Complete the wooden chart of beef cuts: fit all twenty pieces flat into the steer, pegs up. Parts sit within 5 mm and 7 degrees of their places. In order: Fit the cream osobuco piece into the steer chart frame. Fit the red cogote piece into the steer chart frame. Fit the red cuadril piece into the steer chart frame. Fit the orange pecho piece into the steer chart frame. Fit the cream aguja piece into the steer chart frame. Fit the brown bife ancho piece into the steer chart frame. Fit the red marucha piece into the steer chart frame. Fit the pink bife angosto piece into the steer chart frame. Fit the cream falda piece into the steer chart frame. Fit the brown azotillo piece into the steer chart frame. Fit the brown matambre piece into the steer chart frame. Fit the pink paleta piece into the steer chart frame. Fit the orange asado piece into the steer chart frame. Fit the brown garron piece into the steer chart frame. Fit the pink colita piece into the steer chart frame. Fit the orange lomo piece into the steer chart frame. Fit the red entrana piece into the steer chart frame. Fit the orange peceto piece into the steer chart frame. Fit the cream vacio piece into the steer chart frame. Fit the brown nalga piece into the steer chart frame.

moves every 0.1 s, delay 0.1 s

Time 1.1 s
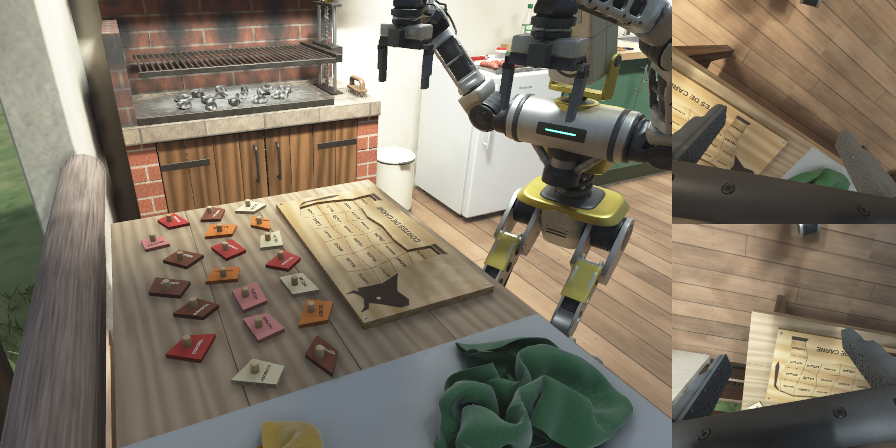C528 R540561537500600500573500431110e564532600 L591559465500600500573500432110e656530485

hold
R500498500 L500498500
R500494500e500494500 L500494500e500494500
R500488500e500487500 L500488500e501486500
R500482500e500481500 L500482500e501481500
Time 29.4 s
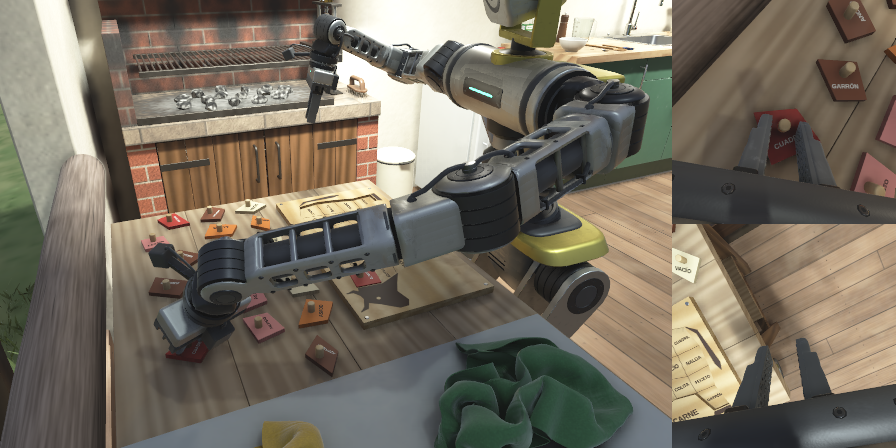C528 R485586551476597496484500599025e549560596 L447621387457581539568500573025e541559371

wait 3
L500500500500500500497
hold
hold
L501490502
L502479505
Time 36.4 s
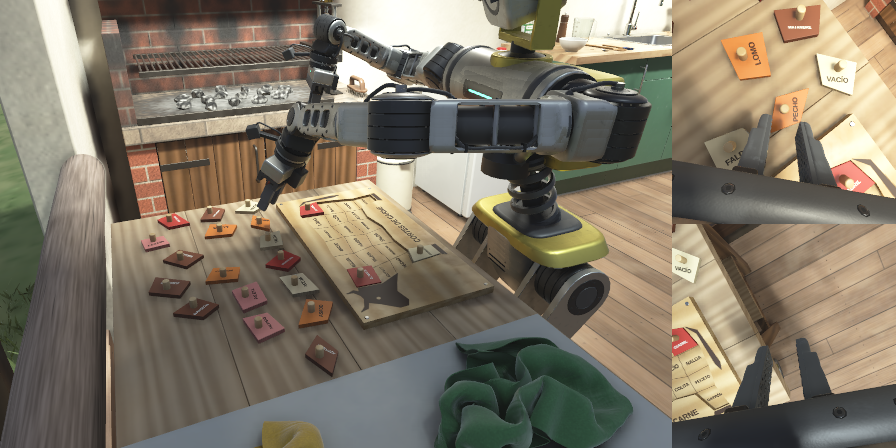C528 R485586551476597496484500599025e549561596 L464611481457588521543500590025e523547409

L491520505
L491519504
L493515504
L494510503
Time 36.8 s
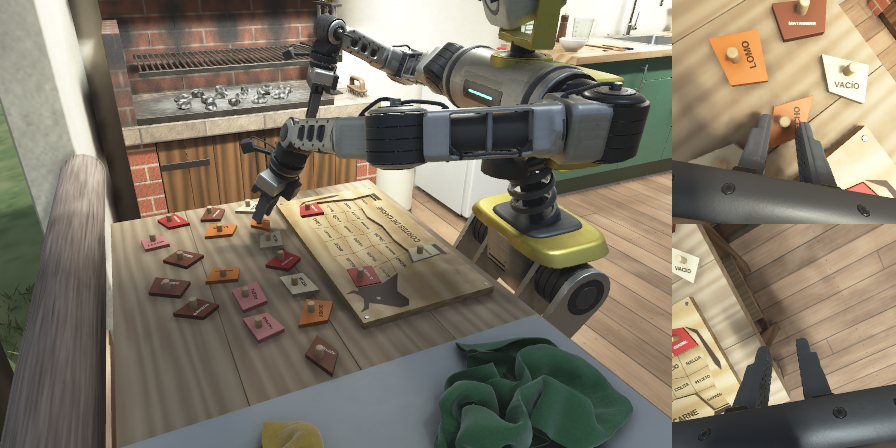C528 R485586551476597496484500599025e549561596 L460620483457588521543500590025e523553413

L497506502
hold
hold
L500500499500500500482
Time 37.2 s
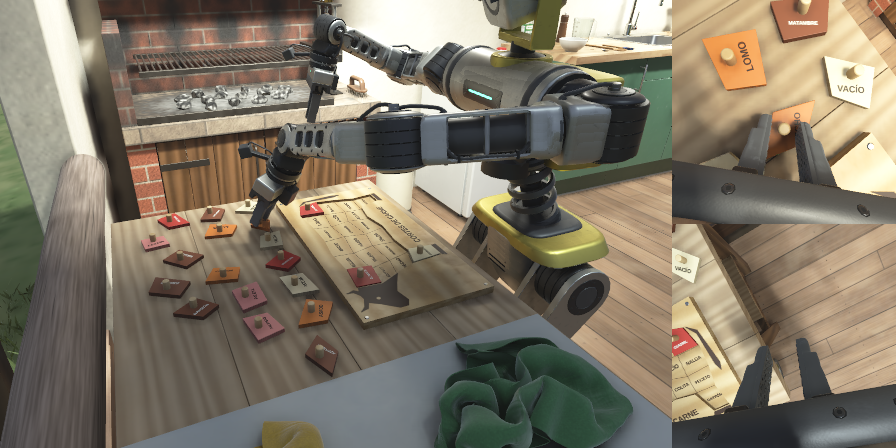C528 R485586551476597496484500599025e549561596 L459622484457588521543500590025e523555415

hold
hold
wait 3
L502490500500501500500
L505479498500502500500e500484491
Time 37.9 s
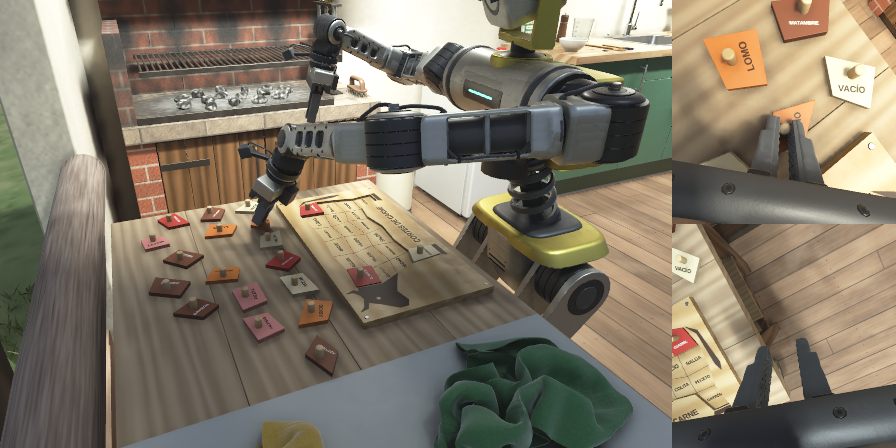C528 R485586551476597496484500599025e549561596 L459622484457588521543500590011e523555415

L513471492500505500500e502477480
L523470487500509500500
L533478480500513500500
L540490476500516500500
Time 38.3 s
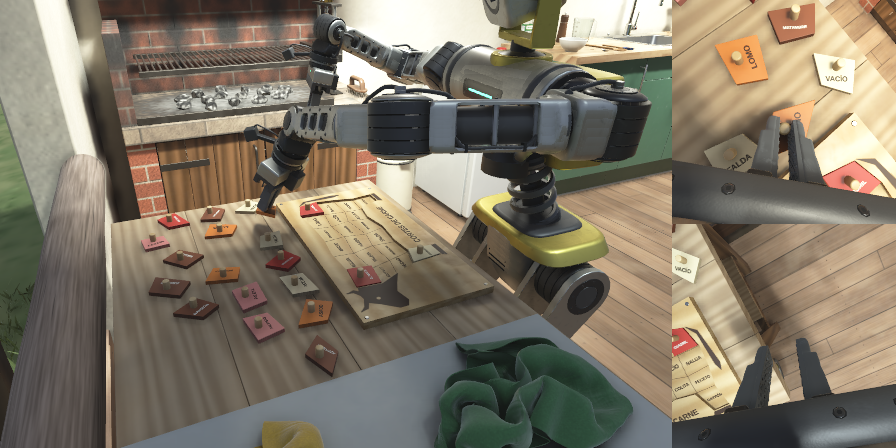C528 R485586551476597496485500599025e549561596 L465611481458588524550500587011e524546407

L544497474500517499500
L545499474500518499500
L545501474500518500500
L545501473499518500500
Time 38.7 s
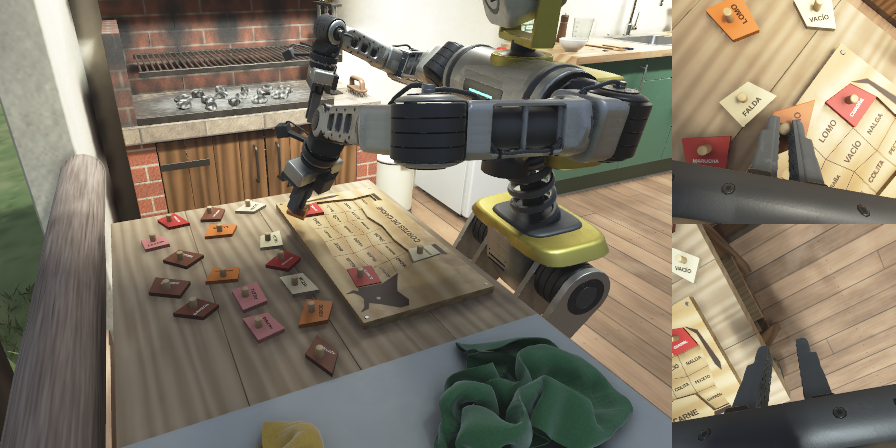C528 R485586551476597496484500599025e549561596 L483608470465588534570500572011e530543386

L546501473499518499500e525496463
L546501473500518499500e528496464
L546501474500518499500
L546501473500519499500
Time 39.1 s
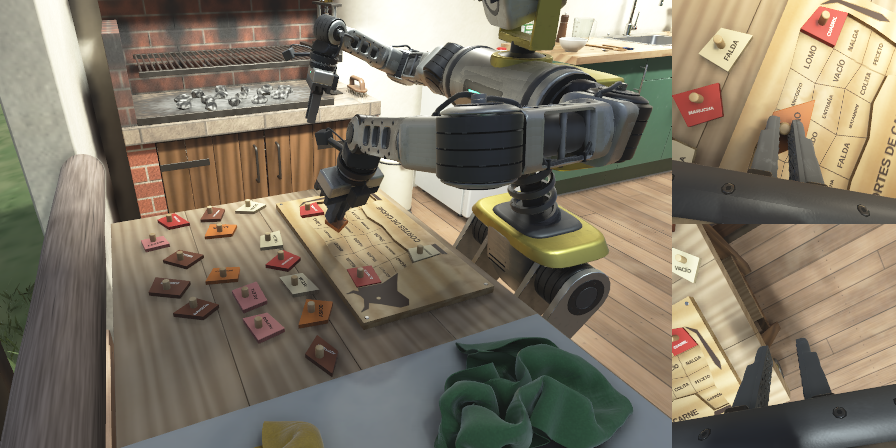C528 R485586551476597496484500599025e549561596 L503608458475588541586501551011e541542370

L546502473500519500500
L544504475500517500500
L536511479499514499500
L527517484499511499500
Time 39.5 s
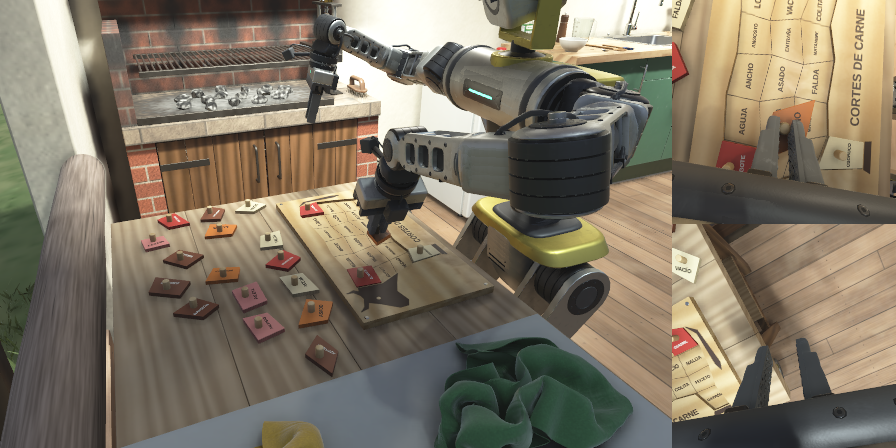C528 R485586551476597496484500599025e549561596 L522608446486588546596501527011e556543356

L514519492500506500500
L504517498500502500500e500505499
L500510500
L500503500
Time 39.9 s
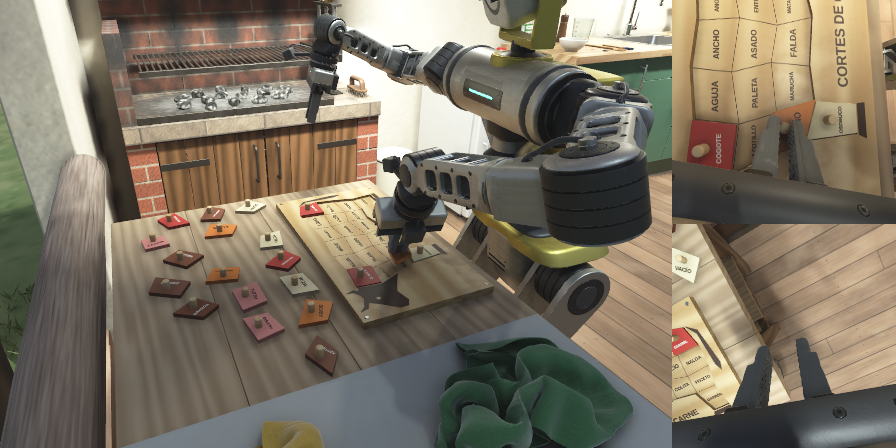C528 R485586551476597496484500599025e549561596 L530616442491588547599501517011e561547353

hold
hold
hold
L500502500
L500504500
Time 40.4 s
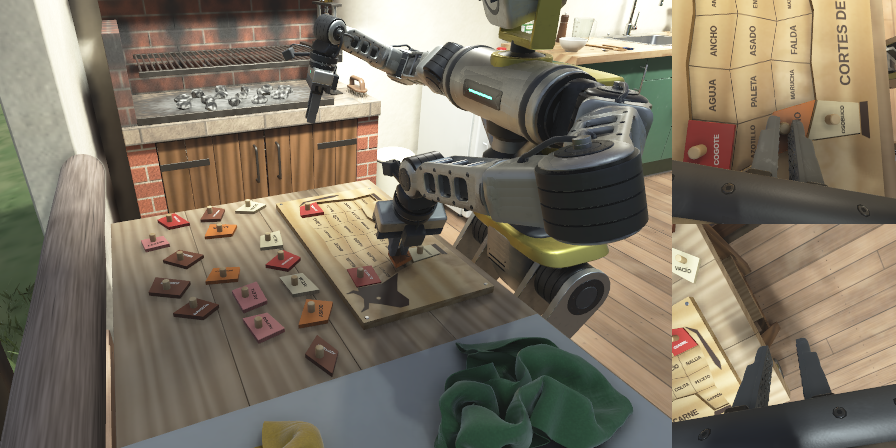C528 R485586551476597496484500599025e549561596 L530616442492588547599501517011e561547353

L500505500
L500505500
L500505500
L501504501
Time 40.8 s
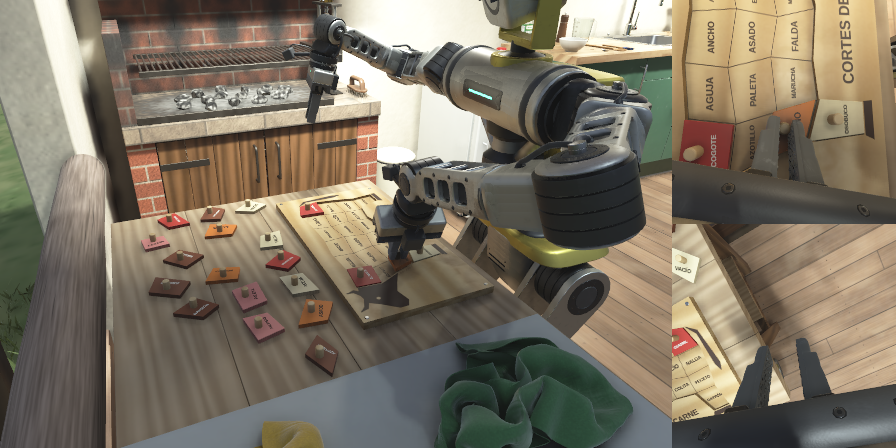C528 R485586551476597496484500599025e549561596 L530619442492588547599501517011e560548353

L502503501
L503502501
L503501502
L503501502
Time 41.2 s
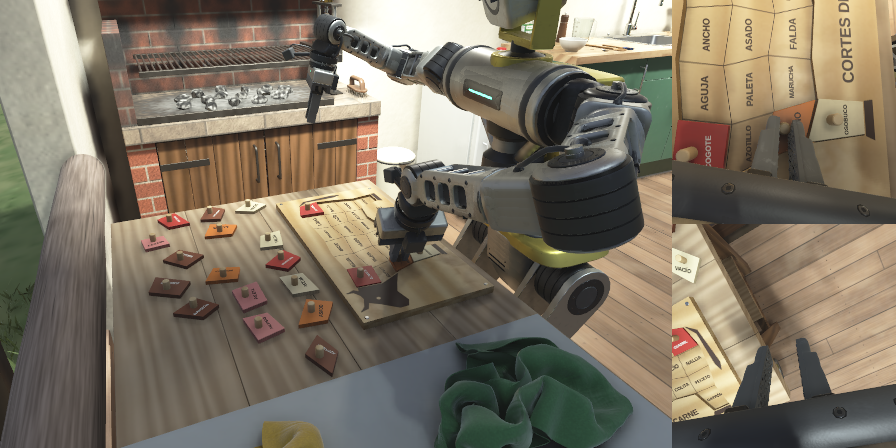C528 R485586551476597496484500599025e549561596 L531620443491588547599501517011e560549353

L502501501
hold
hold
L501501500500500500514
hold
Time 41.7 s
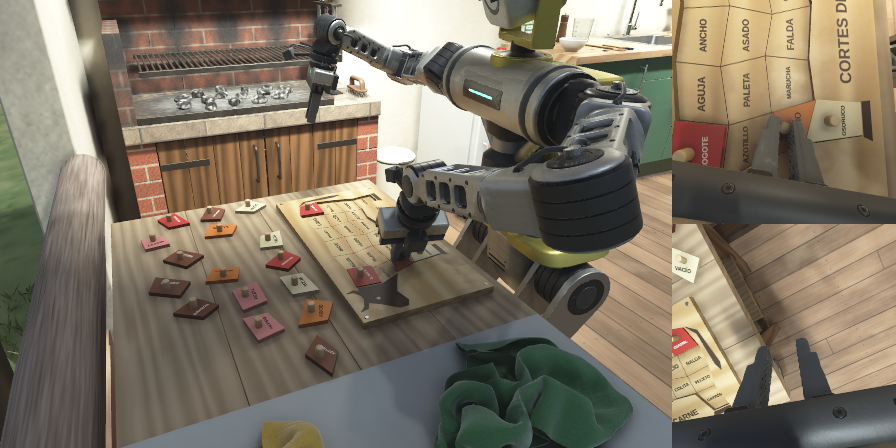C528 R485586551476597496484500599025e549561596 L531620443491588547599501517011e560549353

hold
hold
L498495499500499500500
L496486498500498500500
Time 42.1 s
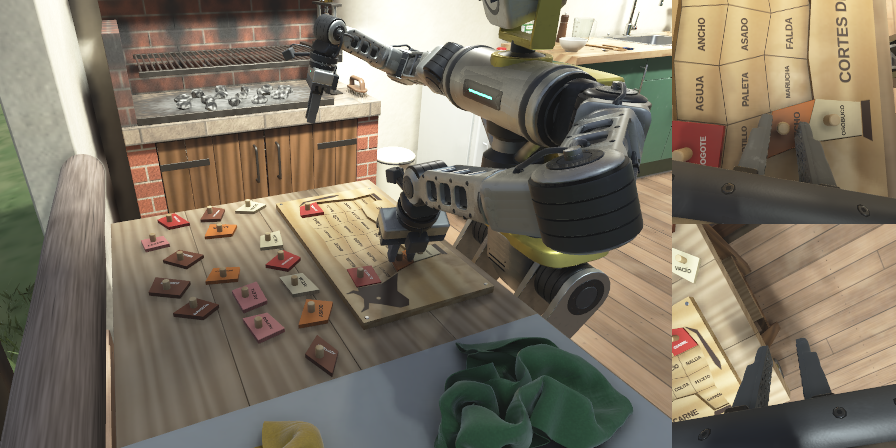C528 R485586551476597496484500599025e549561596 L531620443491588547599501517025e560549353

L488479495499495500500
L476478490498490499500
L466484485498486499500
L461493483497484499500e496491502
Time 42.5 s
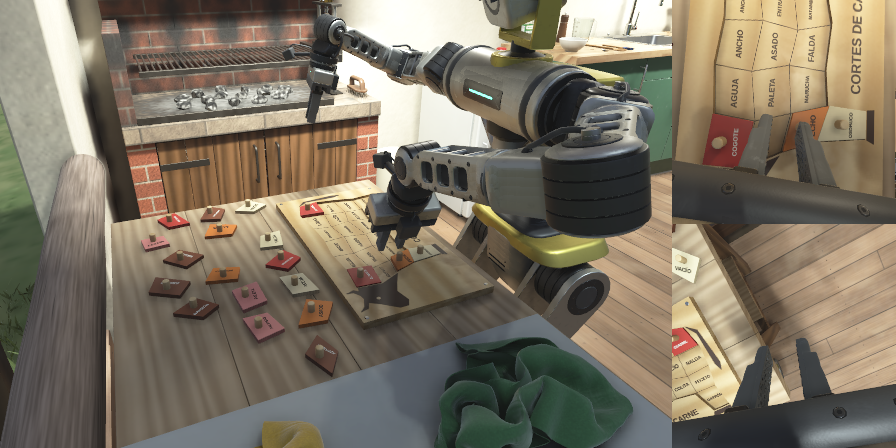C528 R485586551476597496484500599025e549561596 L524611440487589544596501528025e561545353

L460498482497483499500e491492507
L459500482497483499500
R500500500 L459500481497483498500
L460500482498483498500
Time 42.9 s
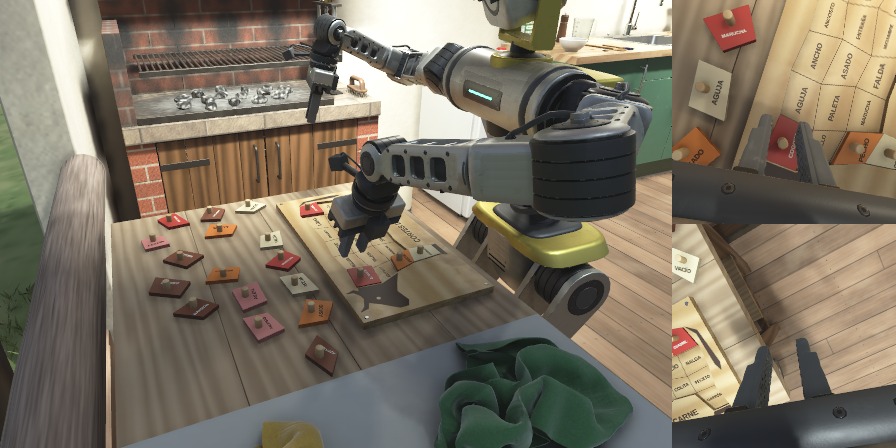C528 R485586551476597496484500599025e549561596 L506610432479591536586500551025e558542355

L463500484498484499500
L468500485498486499500
L474501488498489499500
L481502492499492499500
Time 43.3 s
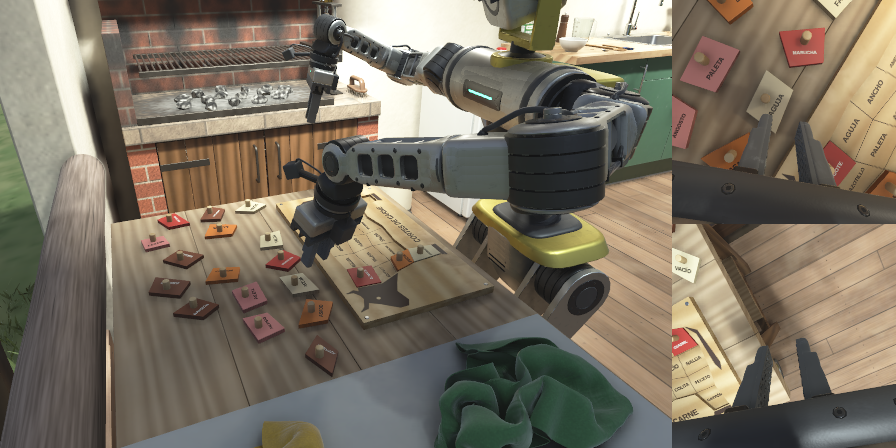C528 R485586551476597496484500599025e549561596 L491610425474592528572500569025e553542358

L489501495499495500500
Le498496502
L499500499
hold
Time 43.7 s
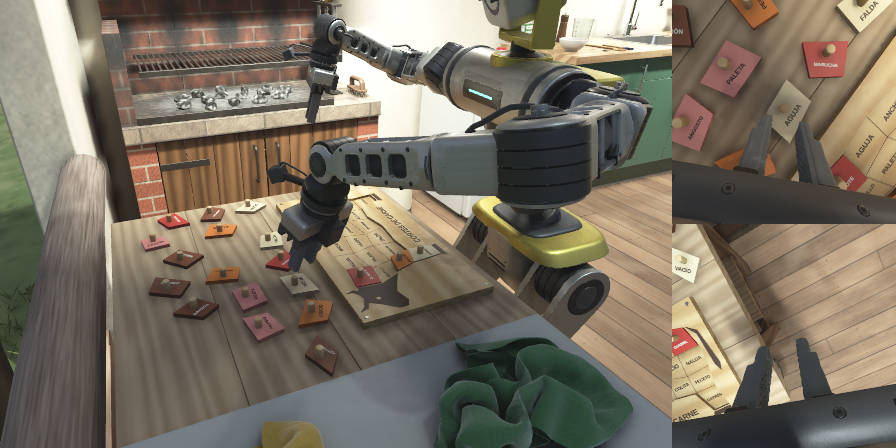C528 R485586551476597496485500599025e549561596 L487611423473593525568500574025e551542360

hold
L498508502
L495516505
L494520506
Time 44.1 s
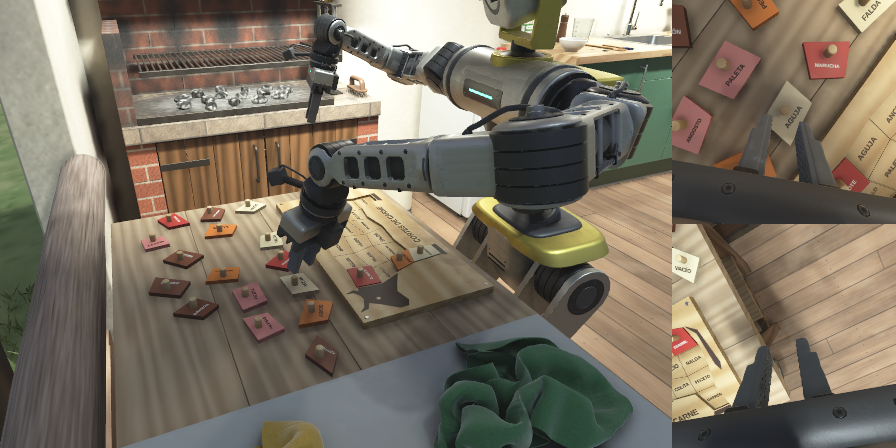C528 R485586551476597496484500599025e549561596 L486613424473593525568500573025e550542360

L494520505
L495516504
L497511503
L498505502
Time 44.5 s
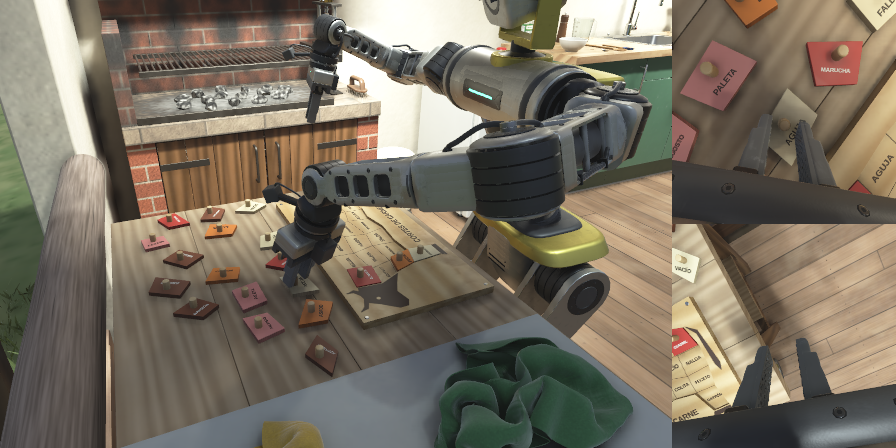C528 R485586551476597496484500599025e549561596 L484621426473593525568500573025e547546363

hold
L500500500
L500500500500500500483
hold
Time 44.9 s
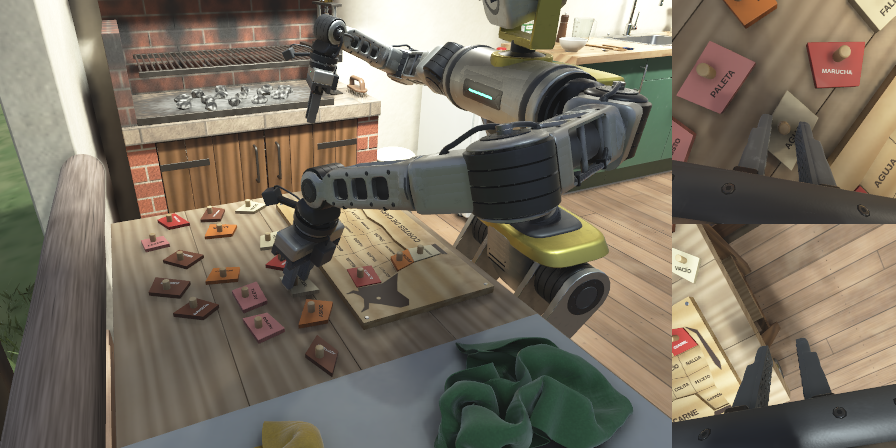C528 R485586551476597496484500599025e549561596 L483622426473593525568500573025e546547364

hold
hold
hold
L500500500500500500497
L500500500500500500497
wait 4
L501492501
L503482502
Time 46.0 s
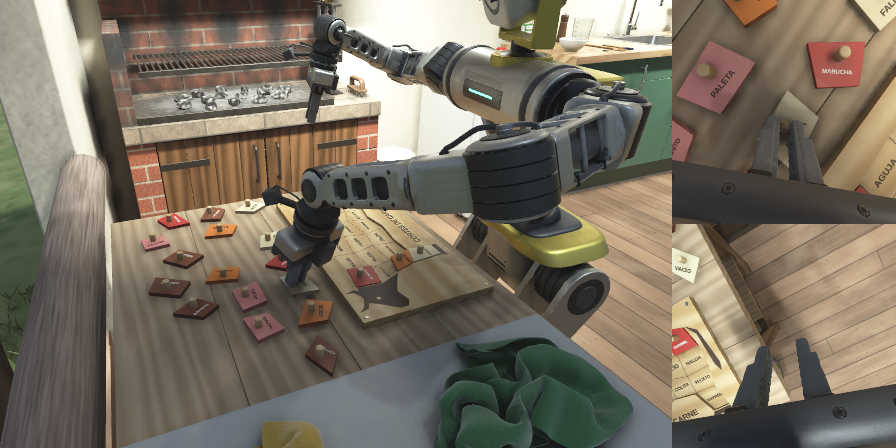C528 R485586551476597496484500599025e549561596 L483622426473593525568500573011e546547364

L509473506
L517471512
L526477519500501500500e505482498
L533486524500502500500e502485501
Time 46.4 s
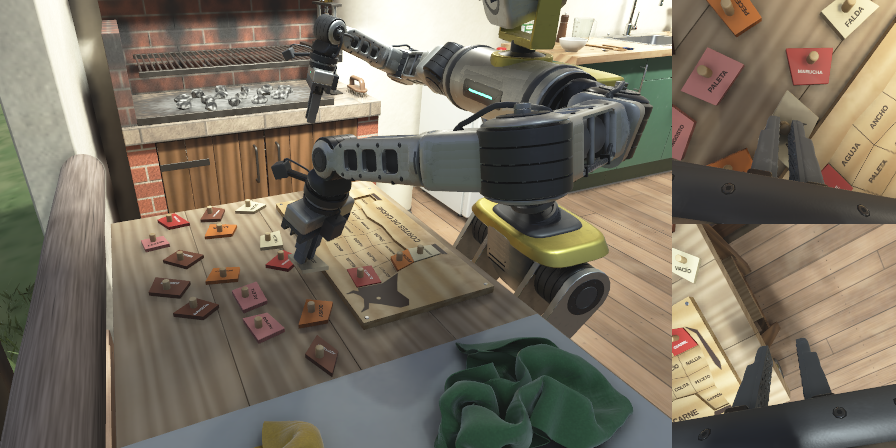C528 R485586551476597496484500599025e549561596 L489610430472593525568500573011e548542362

L536496526e498491504
L535504525500501499500
L527511519
L518517513500501500500
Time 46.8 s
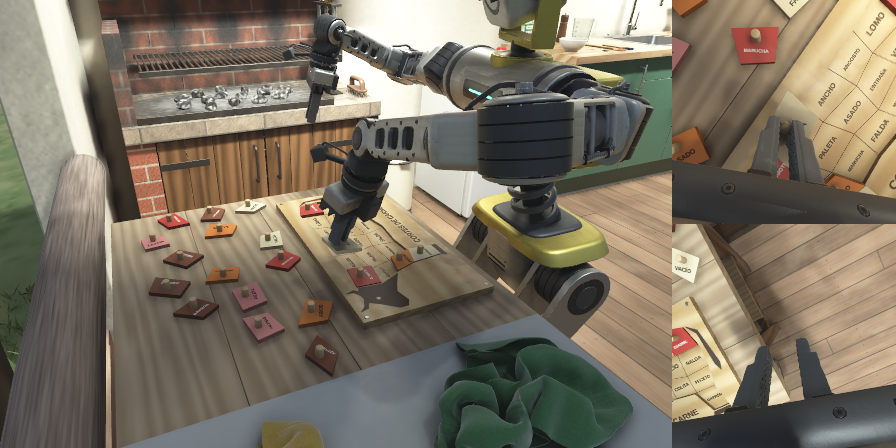C528 R485586551476597496484500599025e549561596 L504609441473593525569501572011e548537364

L509518507500501500500
L503515502
L500508500
L500503500
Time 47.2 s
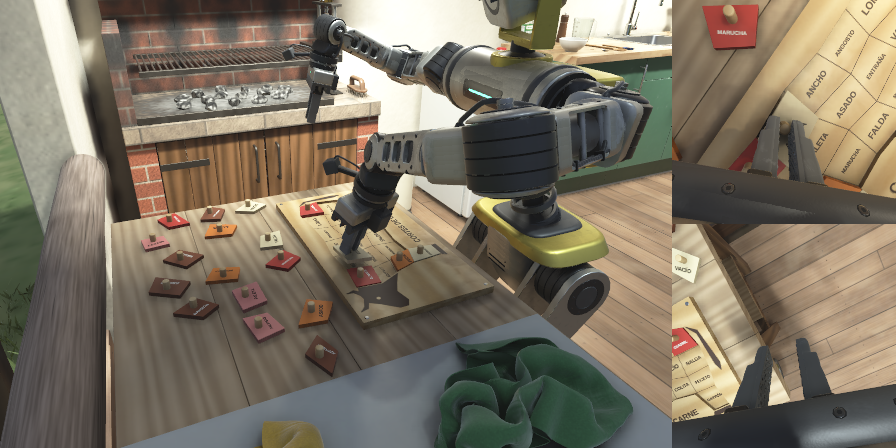C528 R485586551476597496484500599025e549561596 L507616443473593525570500571011e545541365

hold
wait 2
L500502500
L500504500
L500505500
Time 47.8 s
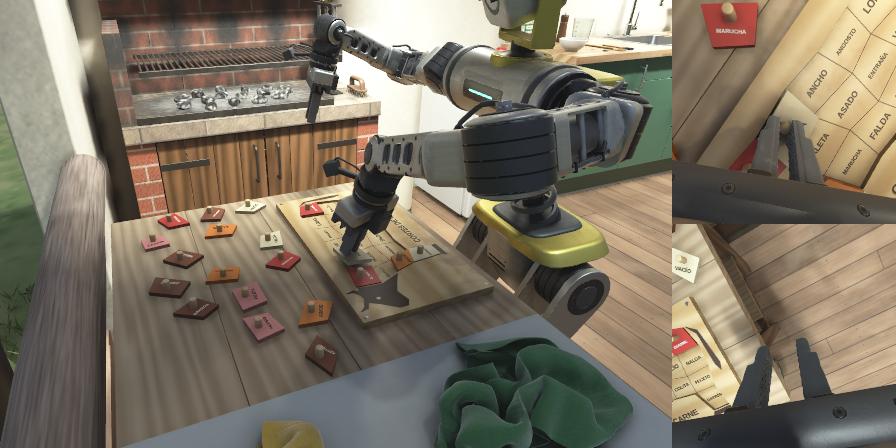C528 R485586551476597496484500599025e549561596 L507617443473593525570501571011e545542365

L500505500
L499505500
L499504499
L499503499
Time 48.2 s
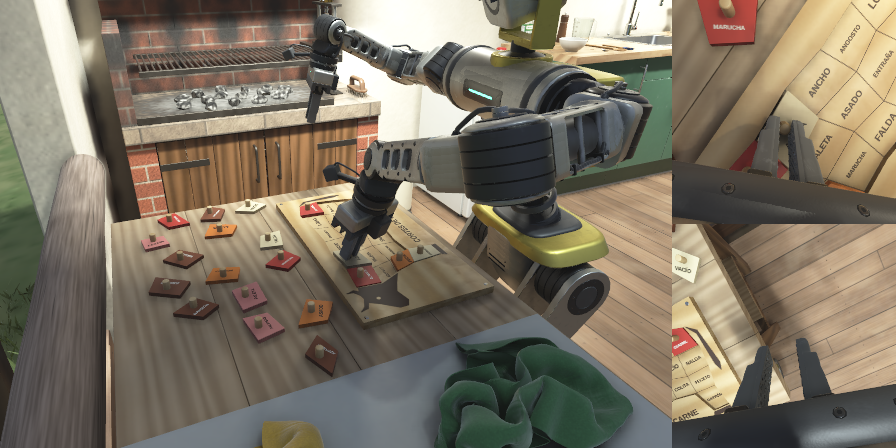C528 R485586551476597496484500599025e549561596 L507619443473593525570501571011e545544365

L499502498
hold
L500501499
hold
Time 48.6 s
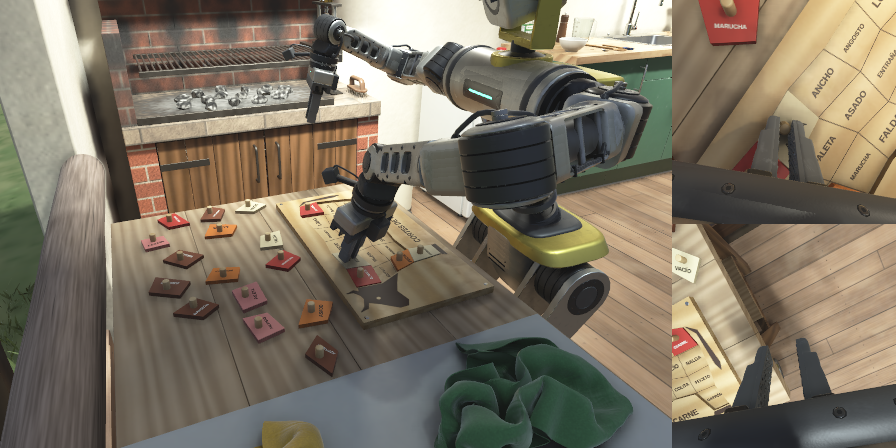C528 R485586551476597496484500599025e549561596 L507620443473593526570500571011e545544365

hold
L500501500500500500514
hold
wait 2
L498495500
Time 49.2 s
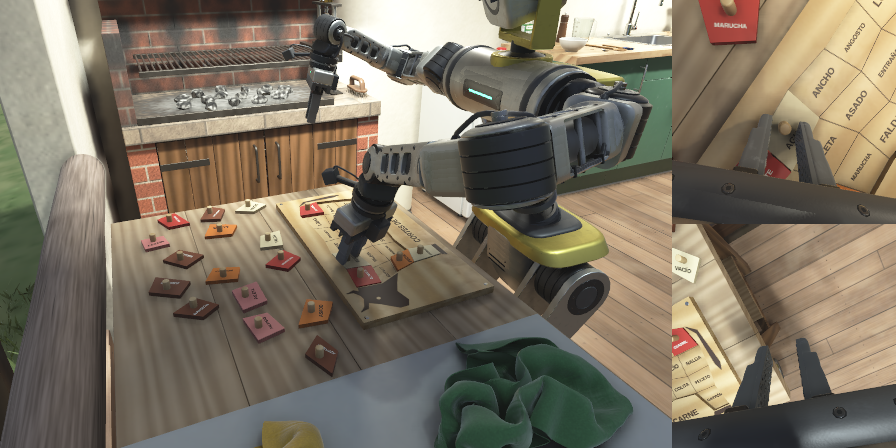C528 R485586551476597496484500599025e549561596 L507620443473593526570500571025e545544365

L495485499500499500500
L485478495501495501500e502485501
L469478491502490502500
L456484488503486503500
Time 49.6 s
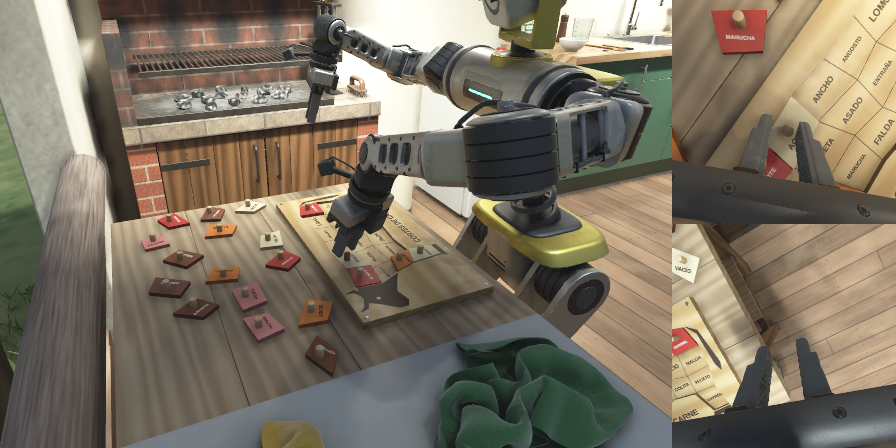C528 R485586551476597496484500599025e549561596 L504615442472593525568500574025e545541365

L449493486503484504500
L446498485503483505500
L445500485503483505500e489505511
L445500485502483505500e486503516
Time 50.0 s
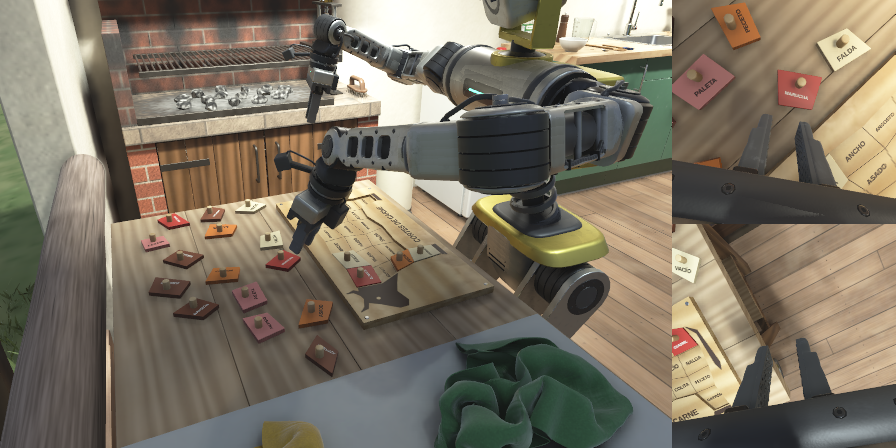C528 R485586551476597496484500599025e549561596 L482610436462590522549500587025e543541367

L445500485501483506500
L446500485501482506500
L446500485502482506500
L449500486501484506500
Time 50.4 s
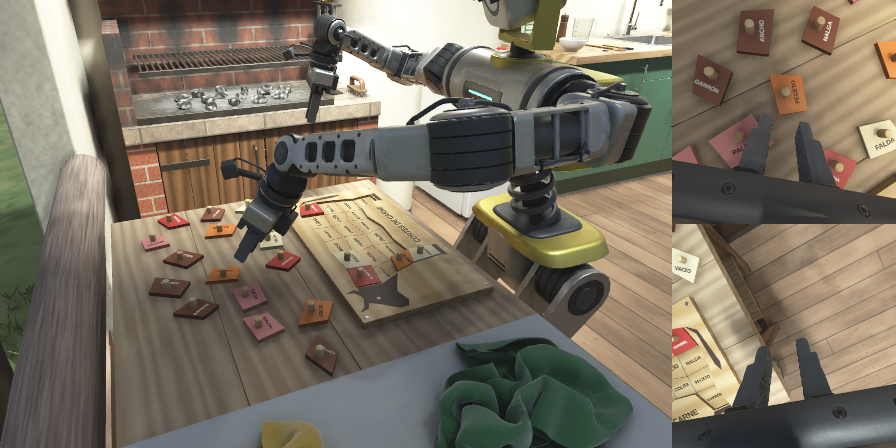C528 R485586551476597496484500599025e549561596 L459610429451586512525500597025e537544375

L455501488500486505500
L464501491500489504500
L474502493500492503500
L485503496500495502500
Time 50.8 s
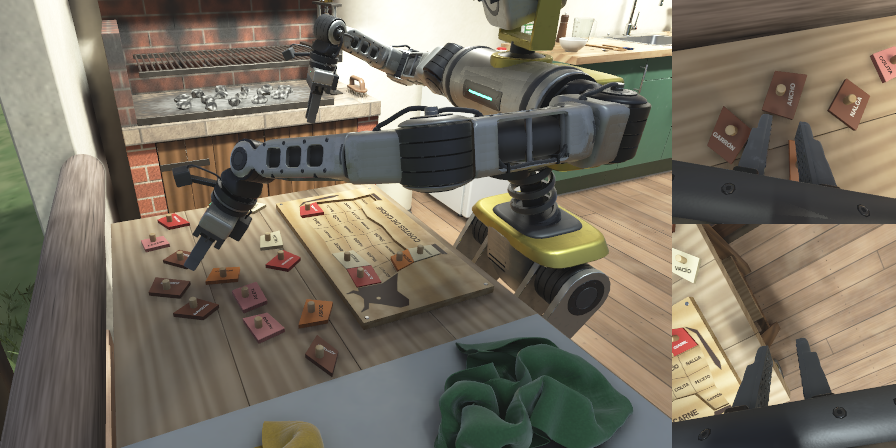C528 R485586551476597496484500599025e549561596 L439610424443582502504500600025e530549386

L494502499
hold
L500500500
hold
L497504500
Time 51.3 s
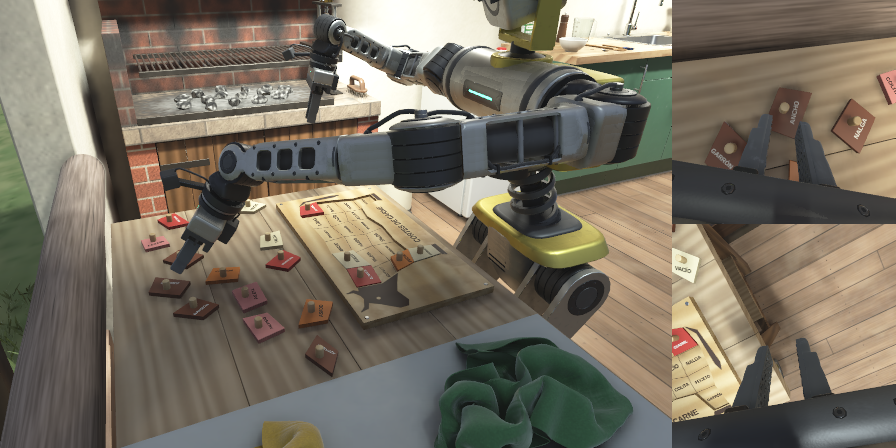C528 R485586551476597496484500599025e549561596 L435611423442581500499500600025e529550389

L492511500
L488518501
L487519501
L488517500
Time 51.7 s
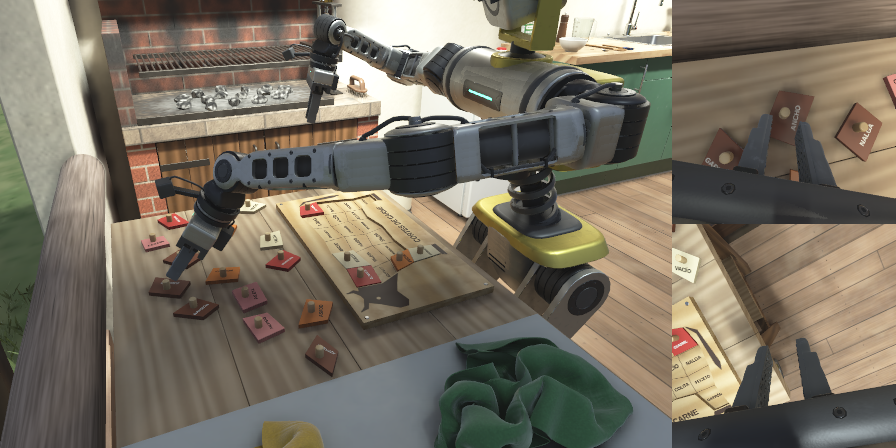C528 R485586551476597496484500599025e549561596 L432616423442582500499500600025e527554393

L490513500
L494508500
hold
hold
